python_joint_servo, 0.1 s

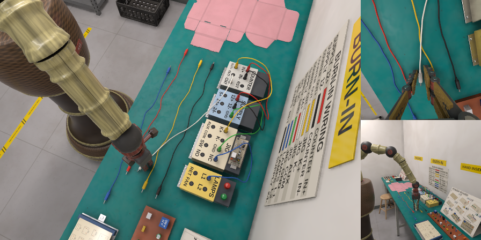R joints 40 49 41 61 -3 29 87, 514 -412 20, -2 -3 -100, 83 -55 0, 19. Torso joints 404. Base. Camera 711 -587 895, -8 38 -92, 99 11 -5
arm.servo_j([0.694, 0.852, 0.714, 1.068, -0.060, 0.499, 1.513])
arm.gripper.move(0.019)
torso.move(0.404)
base.move(0.000, 0.000, 0.000)

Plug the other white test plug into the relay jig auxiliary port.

arm.servo_j([0.691, 0.857, 0.714, 1.065, -0.068, 0.502, 1.522])
arm.gripper.move(0.000)
